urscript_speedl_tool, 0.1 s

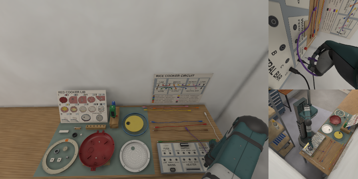R 608 892 380, 85 52 3, -3 0 100, 0, tips 18 34 107, 18 55 110, 7 45 63. Base. Camera 977, 0 66 75, 100 0 0

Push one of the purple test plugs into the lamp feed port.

speedl(in_tool([0.052, -0.001, 0.019, 0.06, 0.18, 0.05]), a=5)
rq_move(255)
set_thumb([0.000, 0.000, 0.000])
set_index([0.000, 0.000, 0.000])
set_middle([0.000, 0.000, 0.000])
set_base([0.000, 0.000, 0.00])
